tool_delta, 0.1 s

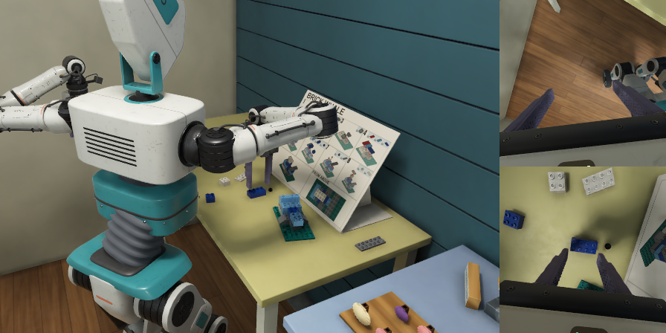R 41 729 1306, 0 100 0, 89 0 45, 63. L -585 595 1389, 0 100 0, 88 0 -48, 128. Base. Camera 1569, 1 45 89, 100 -1 0

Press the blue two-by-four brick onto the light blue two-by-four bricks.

R501501501 L500500500 B500500500
